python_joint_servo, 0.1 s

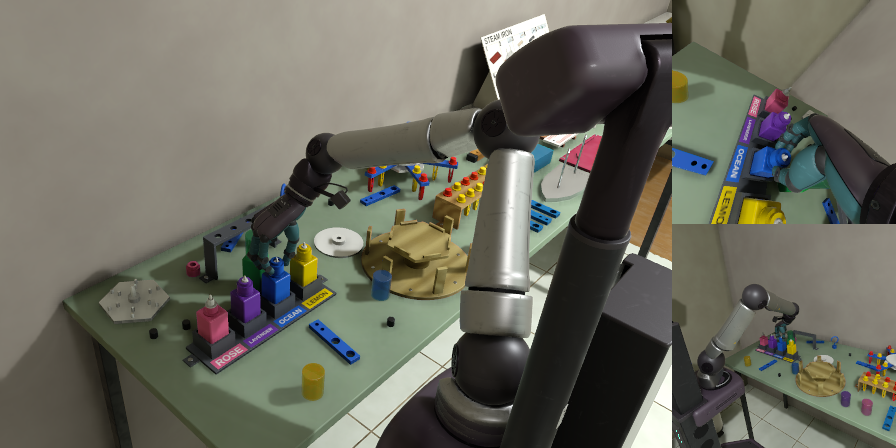R joints 52 41 54 92 5 56 -84, 531 -11 114, -1 0 -100, 28 96 0, 22, tips 13 26 124, 23 63 125, 6 64 125, -10 43 56, -22 42 51. Torso joints 604. Base. Camera -188 667 880, 53 -63 -56, -74 -67 5
arm.servo_j([0.912, 0.714, 0.947, 1.602, 0.091, 0.972, -1.466])
arm.gripper.move(0.022)
arm.move_thumb(0.013, 0.026, 0.124)
arm.move_index(0.023, 0.063, 0.125)
arm.move_middle(0.006, 0.064, 0.125)
arm.move_ring(-0.010, 0.043, 0.056)
arm.move_little(-0.022, 0.042, 0.051)
torso.move(0.604)
base.move(0.000, 0.000, 0.000)

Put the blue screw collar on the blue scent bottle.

arm.servo_j([0.931, 0.514, 0.871, 1.826, 0.234, 0.583, -1.127])
arm.gripper.move(0.007)
arm.move_thumb(0.017, 0.043, 0.120)
arm.move_index(0.022, 0.054, 0.123)
arm.move_middle(0.006, 0.056, 0.122)
arm.move_little(-0.021, 0.041, 0.051)
